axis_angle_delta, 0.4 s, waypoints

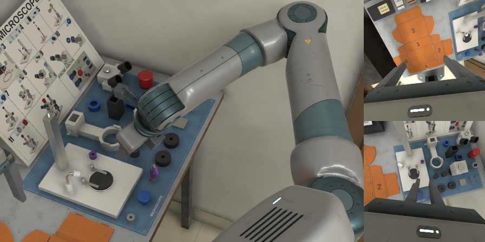R 555 -319 950, 43 -6 -90, -17 -98 -1, 30. L 589 32 1092, 0 0 -100, 0 -100 0, 128. Base. Camera 31 258 1969, 35 -54 -77, -84 -55 0

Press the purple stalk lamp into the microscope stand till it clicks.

right position: -3.6 -3.7 -2.7; rotation: 0.00 -0.02 -1.00 21.7
left position: 0.0 0.0 0.0
base: 0.0 0.0 0.0
